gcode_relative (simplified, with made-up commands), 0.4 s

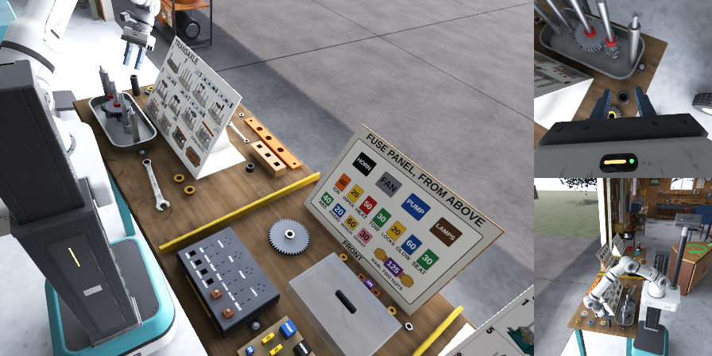R 443 -331 127, -34 47 -81, 81 59 0, 41. Base. Camera -777 -122 774, 56 -43 -71, -49 -86 13

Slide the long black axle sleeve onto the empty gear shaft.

G91 G1 X0.7 Y-0.6 Z-2.1 A-0.2 B-0.4 C0.3 S40.8
